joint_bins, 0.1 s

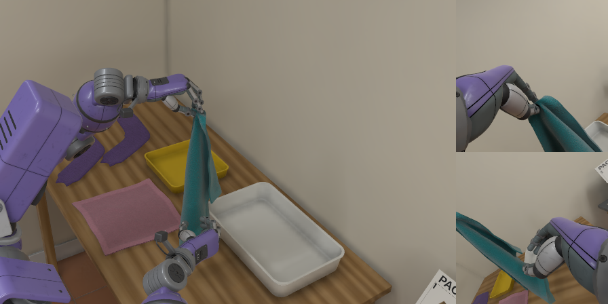R joints 81 71 -50 136 36 -35 130, 503 -97 1130, 30 92 -26, 95 -31 0, 28, tips 15 26 124, 21 68 125, 4 68 125, -12 69 122. L joints 116 26 -37 104 39 -87 36, 602 70 1326, 62 -16 -77, -74 20 -64, 1, tips 15 -38 124, 22 -54 126, 1 -53 127, -12 -48 122. Torso joints 409. Base. Camera -17 -947 2022, 48 67 -57, 83 -55 5

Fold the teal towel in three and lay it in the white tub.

128 128 128 128 128 128 128 75 128 128 128 128 128 128 128 128 128 128 128 128 128 128 128 128 128 128 128 0 128 128 128 128 128 128 128 128 128 128 128 128 128 128 128 128
